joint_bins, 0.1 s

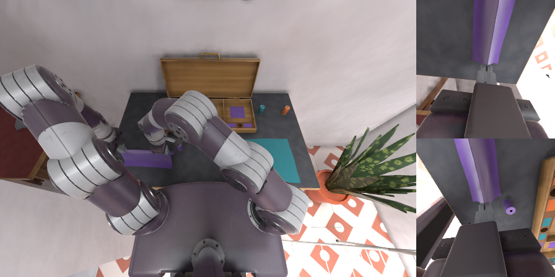R joints -56 52 0 88 0 39 -30, 328 205 902, 0 1 -100, 100 -7 0, 2. L joints 38 26 24 107 0 23 -132, 338 409 902, 0 0 -100, -100 7 0, 2. Torso joints 717. Base. Head 0 60. Camera 8 3 1576, 50 0 -87, 0 -100 0

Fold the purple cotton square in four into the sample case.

135 118 130 138 132 128 110 15 121 118 129 138 126 131 142 14 128 128 128 128 128 128
